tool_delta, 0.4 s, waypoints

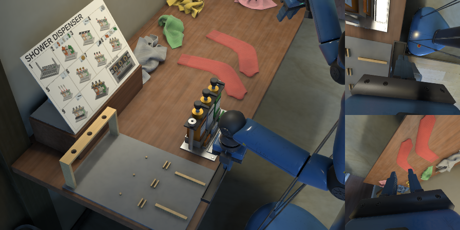R 426 789 1313, -17 90 39, -92 0 -40, 32. L 188 1013 789, 7 99 13, 90 0 -45, 2. Base. Camera 1910, 1 71 71, 100 -1 0

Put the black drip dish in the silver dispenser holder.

R500501500 L597525526499501500498 B500500500
